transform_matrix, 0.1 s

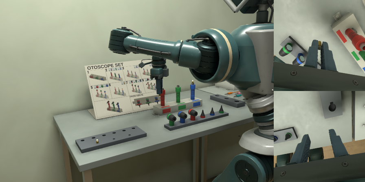R 337 -227 954, 0 -1 -100, 1 -100 1, 40. L 430 184 942, 0 0 -100, 62 -79 0, 8. Base. Camera -587 796 1248, 87 -42 -24, -44 -89 -5
right matrix: 1.000 0.005 -0.003 0.337 0.005 -1.000 -0.007 -0.227 -0.003 0.007 -1.000 0.954; gripper: 0.040
left matrix: 0.788 0.616 -0.002 0.430 0.616 -0.788 0.002 0.184 0.000 -0.003 -1.000 0.942; gripper: 0.008
base: 0.000 0.000 0.000

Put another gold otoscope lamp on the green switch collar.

right matrix: 1.000 0.005 -0.003 0.337 0.005 -1.000 -0.006 -0.227 -0.003 0.006 -1.000 0.954
left matrix: 0.789 0.615 0.002 0.450 0.615 -0.789 -0.001 0.136 0.001 0.002 -1.000 0.955
